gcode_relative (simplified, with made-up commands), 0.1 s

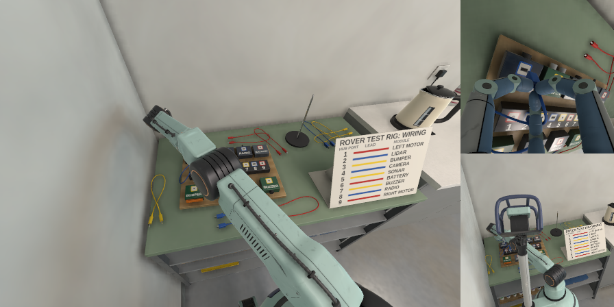R 677 267 954, 28 -35 -89, -16 -93 31, 5, tips 0 -15 137, 8 2 133, -9 2 133. Base. Camera 48 195 1554, 67 -12 -73, -18 -98 0

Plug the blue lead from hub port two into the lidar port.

G91 G1 X-0.4 Y0.0 Z-1.2 A0.0 B0.0 C0.0 S0.0
